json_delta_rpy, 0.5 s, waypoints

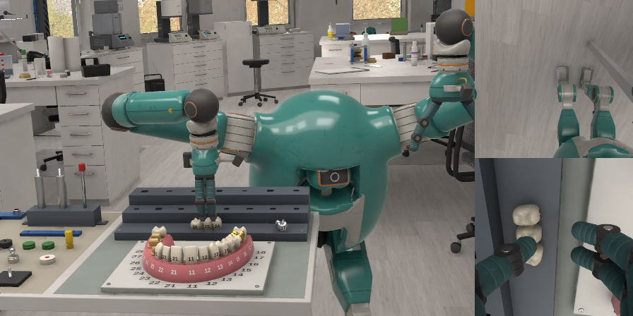R 439 -307 72, -11 0 -99, 99 -8 -11, 28, tips 0 -23 146, 12 22 147, -12 22 146. L 499 199 208, 0 0 -100, 0 -100 0, 126, tips 0 75 145, 12 -74 147, -12 -74 147. Base. Camera 1867 -270 510, -97 2 -22, 3 100 -4

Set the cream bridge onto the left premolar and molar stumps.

{"right": {"position": {"x": -29.6, "y": -3.2, "z": -8.4}, "rotation": {"roll": 0.3, "pitch": 0.0, "yaw": -5.5}, "thumb": {"thumb_x": 0.0, "thumb_y": -0.1, "thumb_z": 0.0}, "index": {"index_x": 0.0, "index_y": -0.6, "index_z": -0.1}, "middle": {"middle_x": 0.0, "middle_y": -0.1, "middle_z": -0.1}}, "left": {"position": {"x": 0.2, "y": 0.2, "z": 0.0}}, "base": {"forward": 0.0, "left": 0.2, "turn_left": 0.0}}
